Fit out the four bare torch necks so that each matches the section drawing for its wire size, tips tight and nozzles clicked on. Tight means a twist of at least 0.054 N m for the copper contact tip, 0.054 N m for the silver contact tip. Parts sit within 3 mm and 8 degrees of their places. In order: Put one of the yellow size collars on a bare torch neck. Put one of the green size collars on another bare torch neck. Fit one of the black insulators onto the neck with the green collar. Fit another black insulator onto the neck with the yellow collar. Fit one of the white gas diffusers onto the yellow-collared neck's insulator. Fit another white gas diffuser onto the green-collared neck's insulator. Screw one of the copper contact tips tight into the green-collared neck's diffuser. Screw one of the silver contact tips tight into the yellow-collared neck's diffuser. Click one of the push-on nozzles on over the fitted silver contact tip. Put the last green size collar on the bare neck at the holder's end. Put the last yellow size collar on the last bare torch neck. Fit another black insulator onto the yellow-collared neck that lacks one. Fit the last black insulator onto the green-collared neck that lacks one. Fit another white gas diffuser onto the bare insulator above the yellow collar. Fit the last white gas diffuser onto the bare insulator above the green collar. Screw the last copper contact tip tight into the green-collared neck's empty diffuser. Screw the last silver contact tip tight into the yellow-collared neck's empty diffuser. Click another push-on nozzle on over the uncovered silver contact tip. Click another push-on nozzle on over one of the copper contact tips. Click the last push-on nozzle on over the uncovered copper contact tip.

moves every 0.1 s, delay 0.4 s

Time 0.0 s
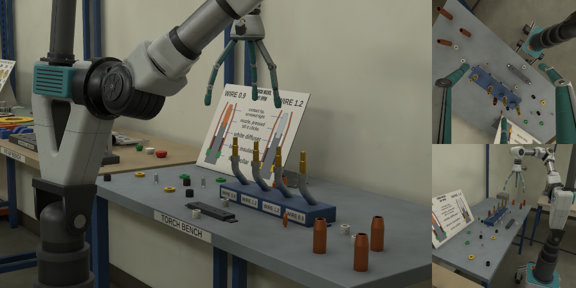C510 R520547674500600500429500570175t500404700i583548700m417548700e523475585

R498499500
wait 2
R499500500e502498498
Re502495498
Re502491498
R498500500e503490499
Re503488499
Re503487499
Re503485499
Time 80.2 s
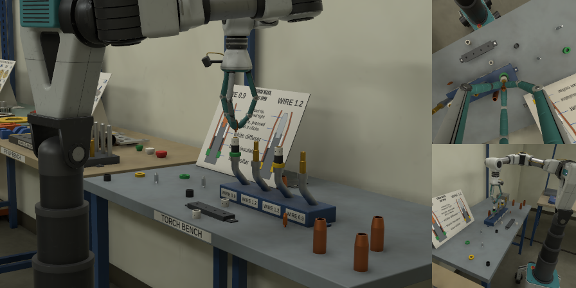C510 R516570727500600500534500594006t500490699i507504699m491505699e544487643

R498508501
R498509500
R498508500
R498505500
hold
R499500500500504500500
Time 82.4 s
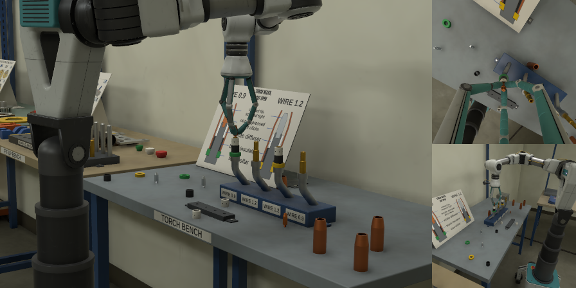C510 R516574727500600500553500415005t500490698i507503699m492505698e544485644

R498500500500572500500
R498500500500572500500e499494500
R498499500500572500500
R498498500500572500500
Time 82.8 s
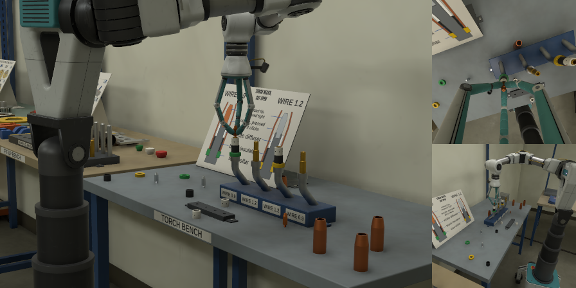C510 R516574727500600500467500406005t500490698i507504698m492505698e543483644

R498498500500572500500
R499497501500572500500e498491500
R499497501500572500500
R499496501500568500500
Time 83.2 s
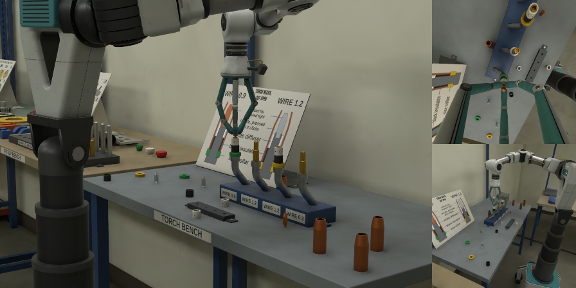C510 R515574727500600500406500466005t500490698i507504698m492505698e543481645

R499496500500548500500
hold
R499497500500508500500
hold
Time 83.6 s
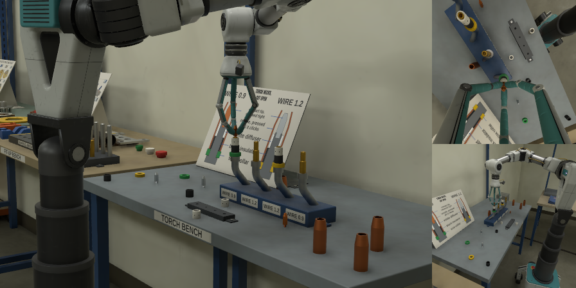C510 R515574727500600500414500552006t500490698i507504698m492505698e542478645

hold
R498499500m517487491
hold
Ri479490491
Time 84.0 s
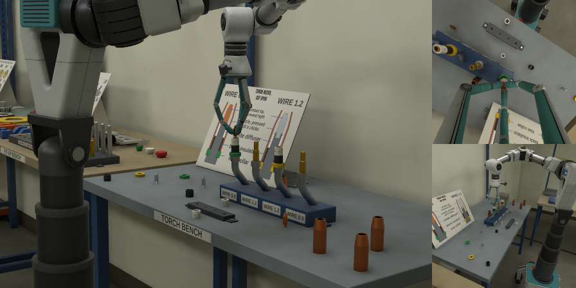C510 R515574727500600500443500582006t500490698i507504698m492505698e541476645

hold
hold
hold
hold
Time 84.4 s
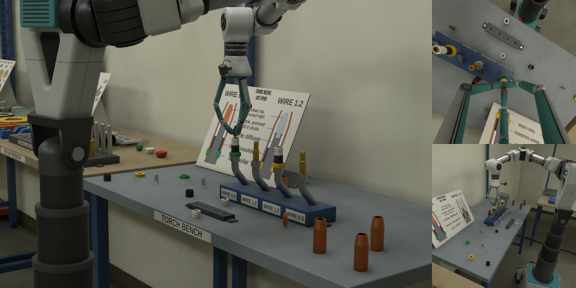C510 R515574727500600500444500583006t500490698i507504698m492505698e541476646

hold
Rt500513495i480491491m517488492
R499498500t500506498i490496497m508494497
R499496500t500499500i500500501m500500501
R499496500500499500500i501500500m499500500
R499497500500495500500t500498500i501501499m499501499
R499498500500475500500t500498500i501501499m498501499
R498499500500453500500
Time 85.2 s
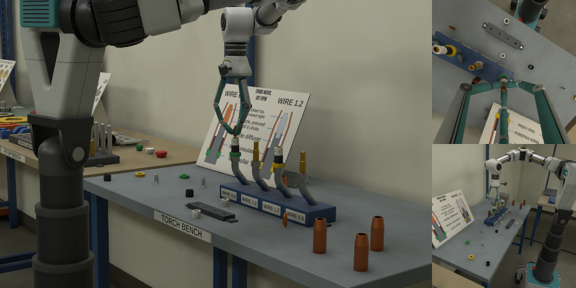C510 R515574727500600500443500582006t500490698i507504699m491505699e541476646

R498499500500437500500i501500500
R499500499500430499500
R499500500500428499500e502506498
R498500500500428500500
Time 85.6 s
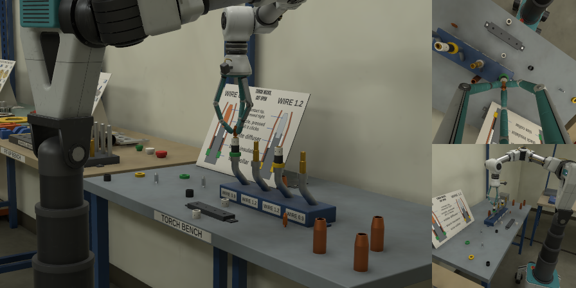C510 R515573727500600500436500576011t500487699i510506699m490506698e542477645

R498499500500428500500i502501500m499500500
R498499500500428500500t500499500i502502500
R499499500500428499500t500498501m499501501
R498499500500428500500m499501501e502508498
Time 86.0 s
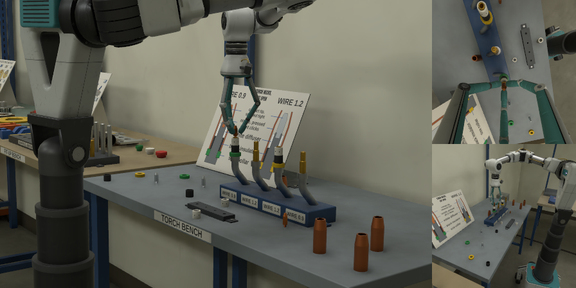C510 R516573727500600500400500506013t500487699i511506699m489507699e542480645

R499500500500428500500
R499499500500428500500i501500500
R499499500500428500500e502506497
R498499500500428500500
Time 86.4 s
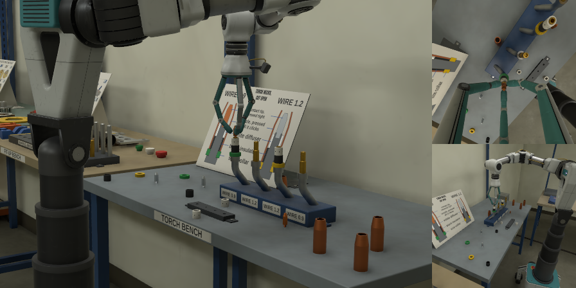C510 R515573727500600500433500426016t500486699i513507699m488507699e543483644

R498499500500428500500
R499499500501428500500
R499499500501428500500e501504498
R499499499500428500500
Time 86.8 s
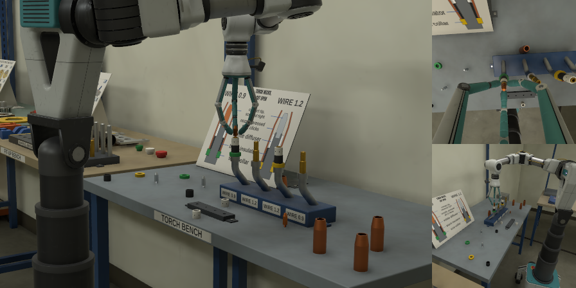C510 R516573727500600500515500401018t500484700i513508699m487508700e543485644

R498499500500427500500
R498499500500427500500
R498499500500428500500
R499499500500428499500t500503500i498499501m502499500e501503498
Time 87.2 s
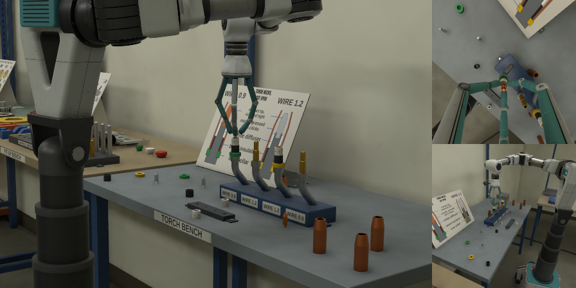C510 R516573727500600500586500449018t500484700i514508699m487508700e544487644

R498499500500428499500t500506500i496498501m504497500
R498499500500432500500i496498500m504497500
R498499500500453500500t500506500i495497500m504497500
R499499500500476500500t500500499i495497500m501500500
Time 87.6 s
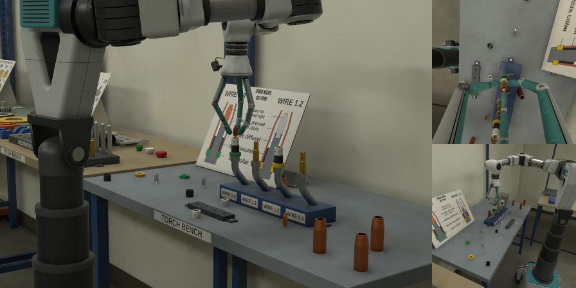C510 R516573727500600500594500535018t500484700i514508699m487508700e544489644

Rt500502499i498499499m502500499
Rt500508497i491495496m510495496
Rt500514495i486491492m516491493
R499499500500504500500i486491493
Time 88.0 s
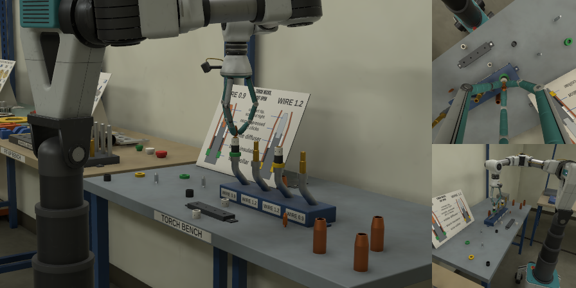C510 R516573727500600500540500592009t500490700i510506700m490505700e544490644

R499499500500525500500
R499498500500548500500i485491494e500497499
R498498500500565500500t500513496
R498499500500570500500t500514495i483491492m515490493
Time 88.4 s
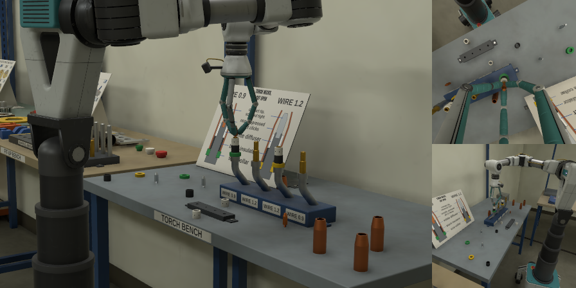C510 R516573727500600500534500594007t500491699i508505699m492504699e544490644

R498499500500572500500t500515494i481489491m517488492e499495501
R499499500500572500500t500517494i479488490m519487491
R499498500500572500500
R499498500500572500500
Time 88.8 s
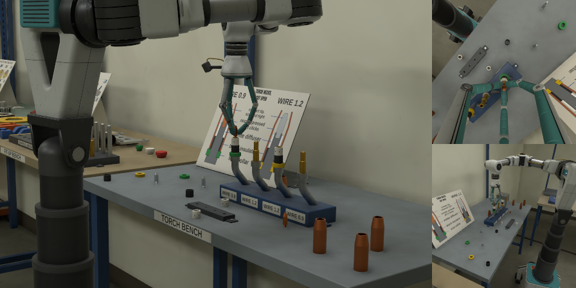C510 R516574727500600500573500569006t500491699i509505699m492505699e544489644

R499499500500572500500e499495501
R499499500500573499500
R499499500500573499500
R499499500500572500500
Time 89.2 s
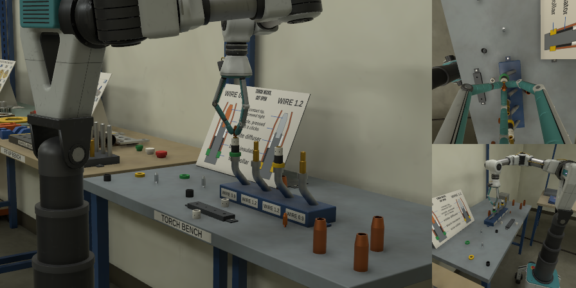C510 R515574727500600500599500487006t500491699i508505699m492505699e544487644

R499499500500572500500
R499499500500572500500e499494500
R499499500500572500500
R499499499500572500500
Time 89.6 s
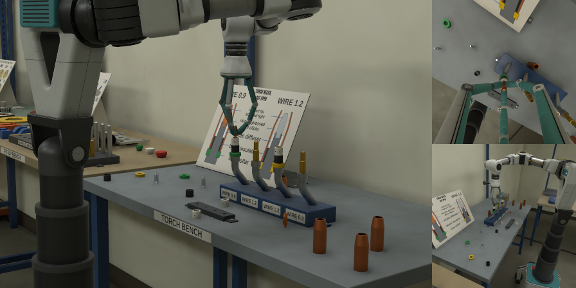C510 R515574727500600500552500415005t500491699i508505699m492504699e544485644

R499499499500572500500
R499499499500573500500e499494500
R498499500499573500500t500516494m519486491
R498499500499572500500
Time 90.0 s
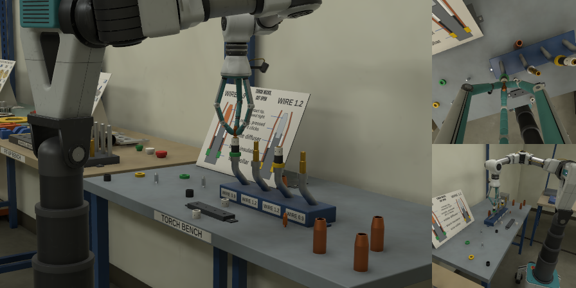C510 R515574727500600500467500406005t500491699i508505699m492505699e543484644

R498499500500572500500
R498499500500572500500e498490500
R498499500500572500500
R498499500500568500500t500512495i484491493m514489493
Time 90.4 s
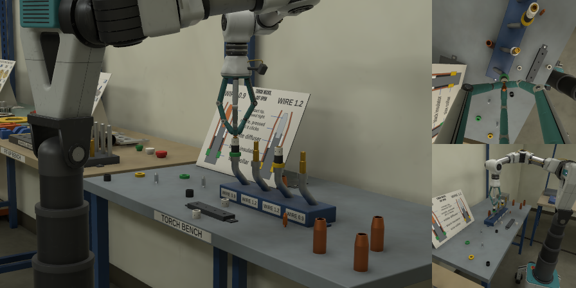C510 R516574727500600500406500467005t500491699i508505699m492505699e543481644

R498499500500548500500t500504499i495497498m505496498
R499499500500525500500t500499500i500501500m500501500
Rt500499500i501501500m499501500
Rt500499500i501501500m498501500
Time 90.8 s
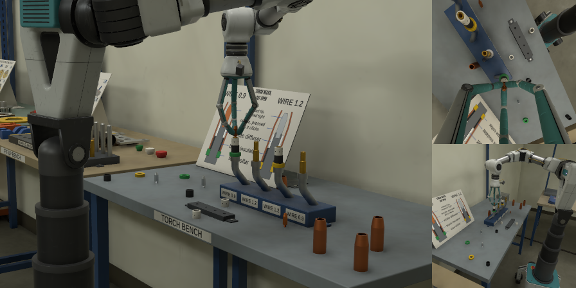C510 R516574727500600500415500552005t500491699i508505699m492504699e542478645

R498499500t500498500i502501500m498501500
Rt500496500i503502500m497501500
hold
R498499500500496500500m498501500
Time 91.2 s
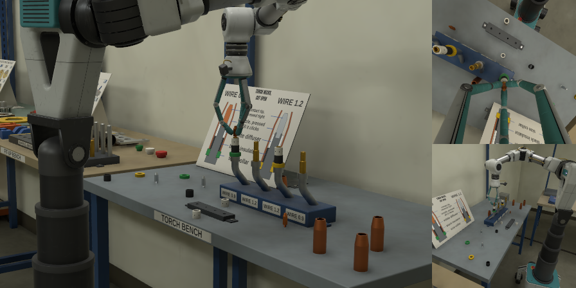C510 R516574727500600500444500583009t500489699i510506699m491506699e542477645

R499499500500477500500t500499500
R499499500500455500500
R499499500500440500500
R498499499500435499500
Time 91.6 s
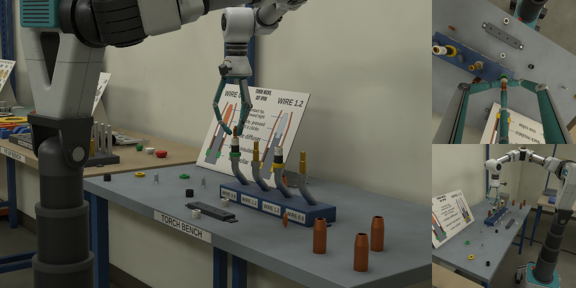C510 R516574727500600500444500583017t500485699i513508700m488507699e542477645

R498498500500433499500e502506498
R498499500500433499500
R498499500500433500500
R498499500500433500500
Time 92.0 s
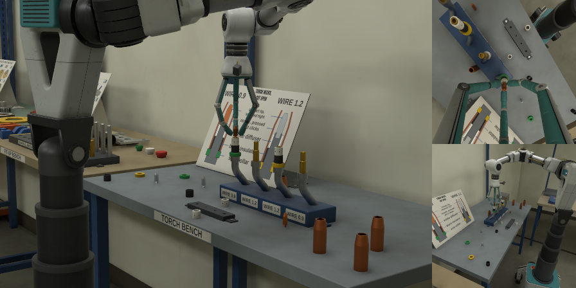C510 R516574727500600500409500542018t500485699i513508700m487507699e542479645

R499499500500433500500
R499499500500433500500e501505499
R499499500500433500500
R498498500500433500500
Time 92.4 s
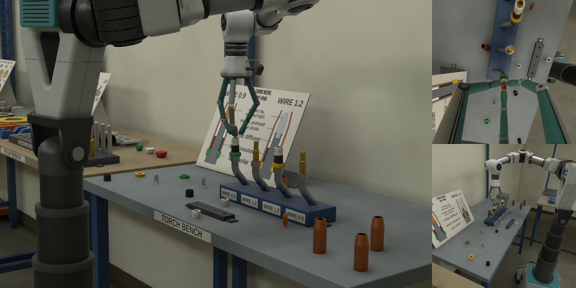C510 R515574727500600500407500462018t500485699i513508700m487507699e543481645

R498498500500433500500
R498499500500433500500
R499500500500433500500e501505499
R499499500501433500500
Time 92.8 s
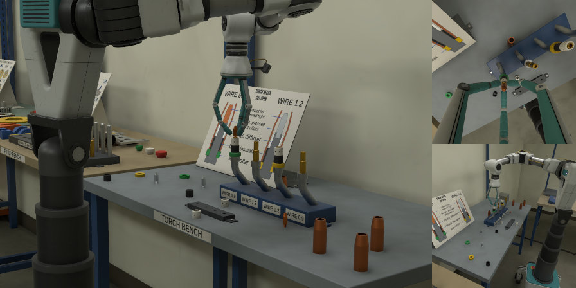C510 R516574727500600500465500406018t500485699i513508700m487507699e543483644

R499498500501433500500
R498499500500433500500
R498499500500433499500
R498499500500433500500e501502498
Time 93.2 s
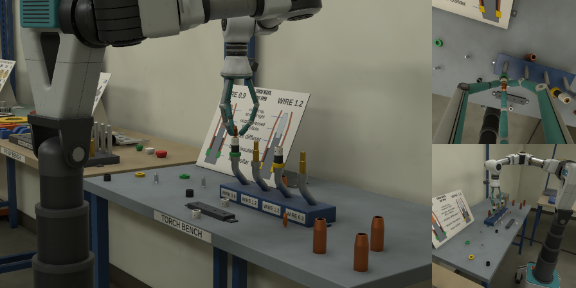C510 R516574727500600500545500411018t500485699i513508700m487507699e544486644

R498499500500433500500
R499499499500433500500
R499499500500433500500
R499499500500433500500t500503500i498499500m502499500
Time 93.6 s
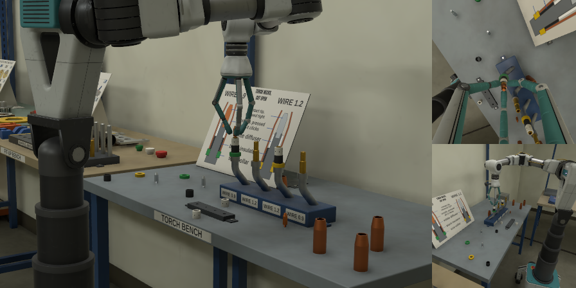C510 R515574727500600500596500473018t500485699i513508700m487507699e544488644

R498499500500433500500t500505500i496497500m504498500
R498499500500437500500t500505500m504498500e500502500
R498499500500456500500t500505500i496497500m504498500
Rt500501500i495498500m504498500
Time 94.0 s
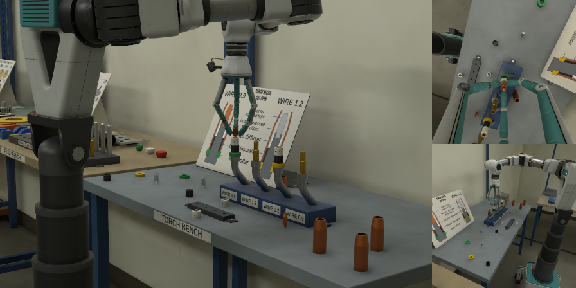C510 R516574727500600500585500553018t500485699i513508700m487507699e544488644

R498499500500493500500i499500500m501500500
R499499500t500507497i492495496m509495496
Rt500514494i485490492m516491492
Rt500518493i480487490m521488490
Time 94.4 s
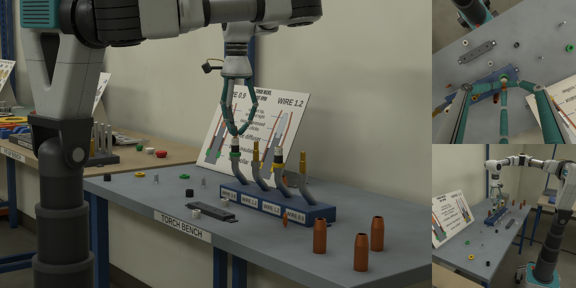C510 R516574727500600500534500594009t500490700i510505700m490505700e544489644

R499498500500504499500
R499498500500525499500t500516494m520489491
R498498500500548500500
R498498500500565500500
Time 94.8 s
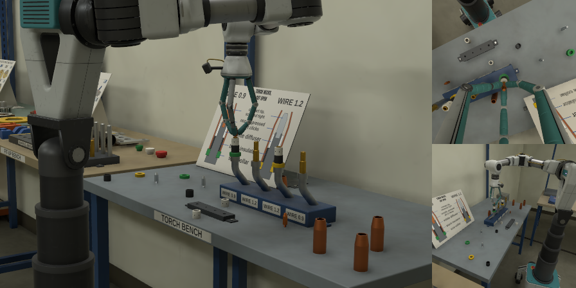C510 R516574727500600500531500595006t500491699i508505699m492504699e544489644

R498498500500570500500
R498498500500572500500e500496499
R499499500500572500500i479489490m518487491
R499498500500572500500
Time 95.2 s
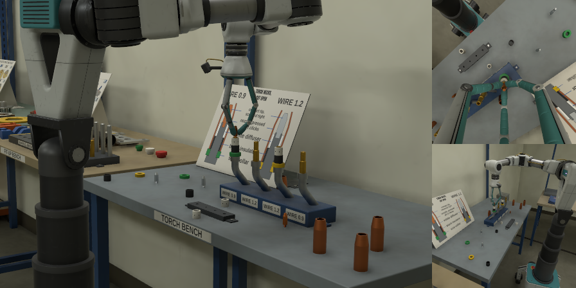C510 R516574727500600500563500578006t500491699i509504699m493505699e544489644

R499499500500572499500e500494498
R499499500500572499500
R499498500500572499500
R499498500500573500500
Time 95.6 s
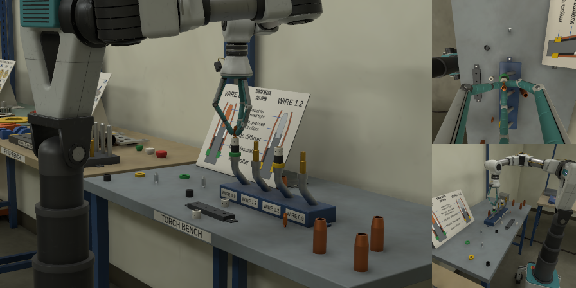C510 R516574727500600500600500501006t500491699i509504699m493505699e544488644

R499499500500573500500
R499499500500572500500e499493500
R499498500500572500500i479490491
R499498500500572500500
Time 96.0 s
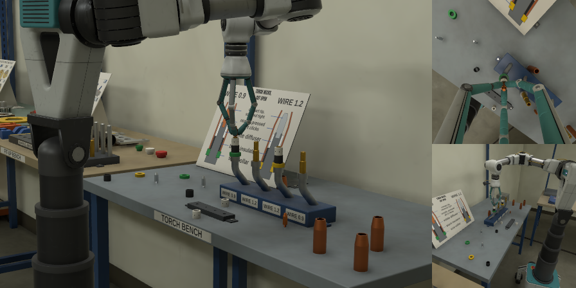C510 R515574727500600500564500423005t500491699i509504699m492505699e544486644

R499499500500572500500
R499499500500572500500
R499499500500572499500
R499499500500573499500e498492502
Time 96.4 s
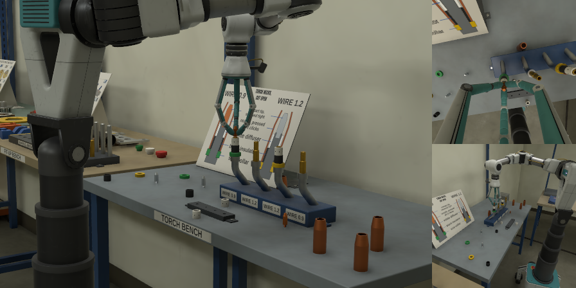C510 R515574727500600500480500402005t500491699i508504699m492505699e543484644

R499499500500573500500
R498499500500572500500
R498499499500572500500m518486490
R498499500500572500500e498492501
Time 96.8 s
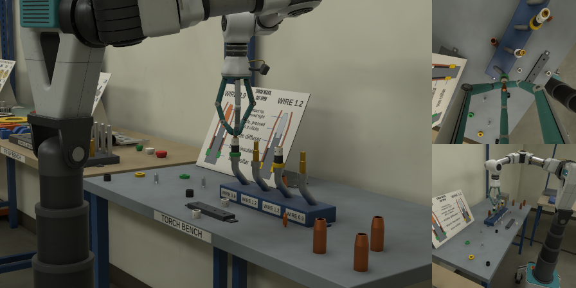C510 R516574727500600500411500454005t500491699i508505699m492505699e543483644

R498499500500568500500t500511496i484492493m514489493
R499498500500548500500t500504499i495497498m505497498
R499498500500525500500t500499500i501500500m500501500
Rt500499500i501501500m499501500
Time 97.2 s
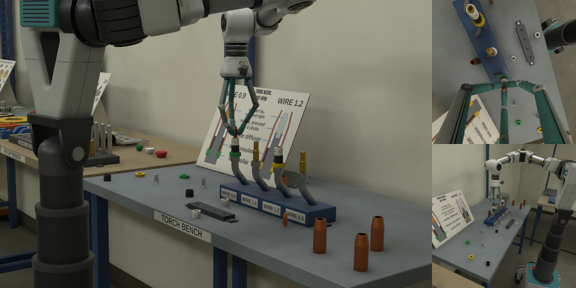C510 R516574727500600500408500540005t500491699i508505699m492505699e542480645

R498499500t500498500i501501500m498501500
Rt500498500i501501500m498501500
Rt500497500i502502500m497501500
hold
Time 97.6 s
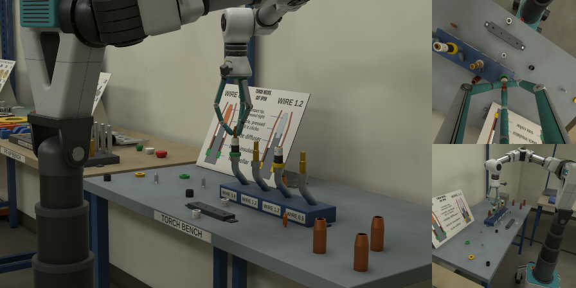C510 R516574727500600500441500581009t500490699i510505700m492506699e542478645

R498499500500496500500t500498500m498501500
R498499500500475500500i501501500m498500500
R499499500500452500500t500499500
R499499499500436500500m499500500
R499499500500430500500e502507498
R498499500500429500500
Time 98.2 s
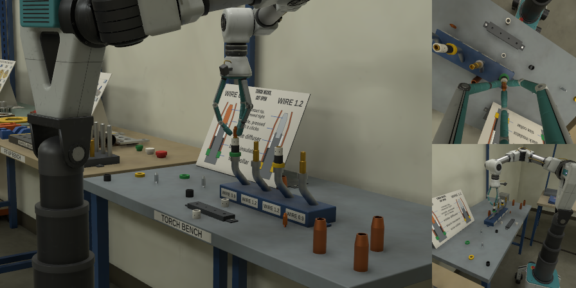C510 R516574727500600500441500581016t500486699i513507700m488508699e542478646

R498499500500428500500
R498499500500428500500
R499499500500428499500
R499499500500428499500e502505497
